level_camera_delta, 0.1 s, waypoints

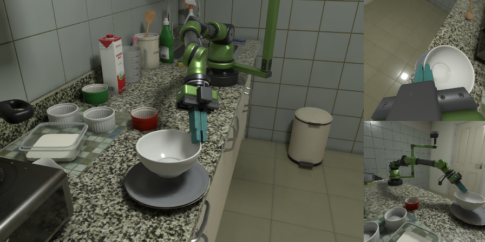R 40 361 635, 2 70 -72, -89 -31 -33, 5. Camera 476, 0 45 90, 100 0 0

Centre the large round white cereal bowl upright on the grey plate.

R498515498500500501496
